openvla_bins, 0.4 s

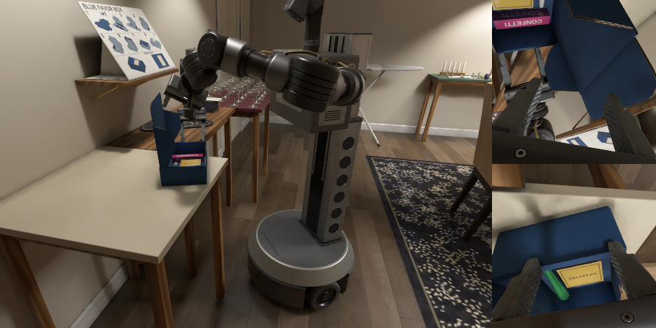R -213 -102 1152, 5 100 -3, 99 -4 9, 70. L -216 -175 897, -47 30 83, -86 -37 -36, 64. Base. Camera 1242, 1 -90 -43

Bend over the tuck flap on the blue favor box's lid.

128 128 128 128 128 128 163 93 98 145 130 140 137 175 128 128 128
